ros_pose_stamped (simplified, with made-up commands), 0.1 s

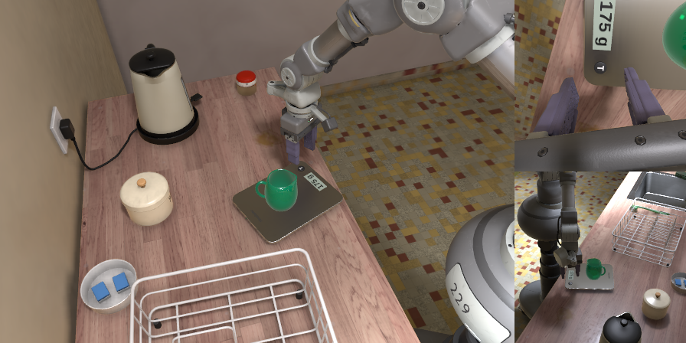R 315 -450 79, -2 3 -100, 85 53 0, 53. Camera 591 232 774, -16 -68 -72, -96 28 -5
pose: {position: {x: 0.3147, y: -0.4499, z: 0.0788}, orientation: {x: -0.483, y: -0.876, z: -0.011, w: 0.015}}
gripper: {position: 0.0530}

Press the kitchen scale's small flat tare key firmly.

pose: {position: {x: 0.3149, y: -0.4499, z: 0.0598}, orientation: {x: -0.483, y: -0.876, z: 0.001, w: 0.003}}
gripper: {position: 0.0182}
